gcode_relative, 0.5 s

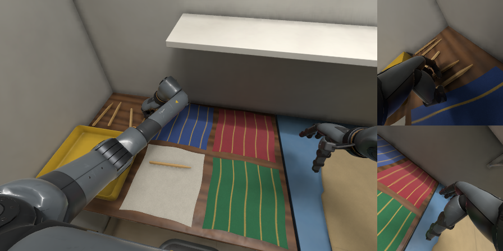R 461 -294 187, 0 0 -100, 100 -1 0, 96, tips 17 -13 122, 29 106 123, 6 107 125, -18 107 121. L 648 294 17, 1 -2 -100, 6 -100 2, 10, tips 17 -28 108, 26 -65 109, 6 -44 75, -13 -40 67. Base. Head 11 50. Camera 125 15 627, 62 13 -77, 20 -98 0

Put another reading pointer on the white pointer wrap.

T2 G91 G1 X0.3 Y0.1 Z-11.0 A0.0 B0.0 C0.0 S9.6
